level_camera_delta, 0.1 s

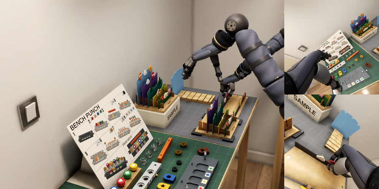R 425 884 1802, 0 100 0, -90 0 44, 0, tips 15 35 125, 16 56 126, 6 44 74, -10 40 66, -21 39 60. L 194 498 1178, 0 100 0, 89 0 -45, 96, tips 15 12 123, 21 -106 124, 4 -106 125, -13 -107 122, -28 -104 102. Base. Camera 929, -2 43 90, 100 4 0

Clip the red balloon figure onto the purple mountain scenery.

R500489498500500500501t501512496i502488495m500500498r500500498l501500498 L500500500 B500500500
